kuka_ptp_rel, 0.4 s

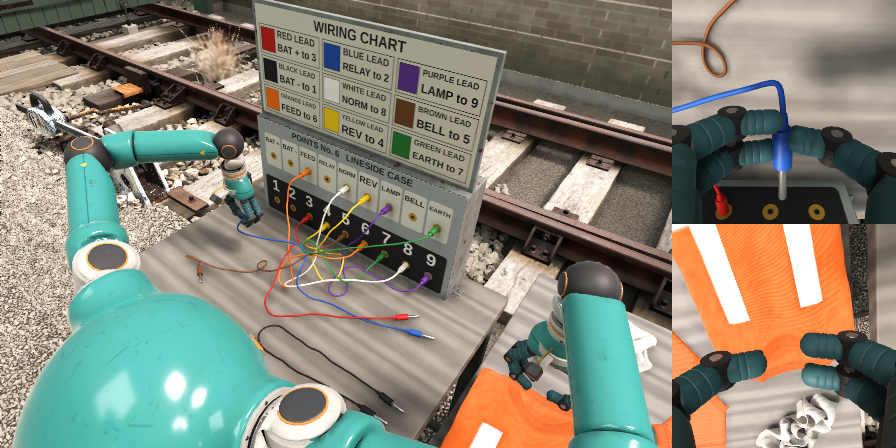R joints 103 112 -67 108 110 -98 -56, 395 -449 1034, -1 0 -100, 18 98 0, 21, tips 0 -20 129, 12 18 131, -12 19 130. L joints 104 92 -75 109 -80 84 128, 482 341 949, 7 0 -100, 5 100 0, 4, tips 0 11 129, 12 -9 130, -12 -12 131. Torso joints 415. Base. Camera -148 -446 1705, 63 48 -62, 61 -79 1

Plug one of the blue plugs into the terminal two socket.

R: PTP_REL {A1 -0.03, A2 0.02, A3 -0.03, A4 -0.04, A5 0.00, A6 0.04, A7 -0.07}
R: GRIP(21.1)
L: PTP_REL {A1 -1.63, A2 -14.99, A3 -1.90, A4 -20.08, A5 -1.99, A6 1.84, A7 -3.58}
L: GRIP(0.0)
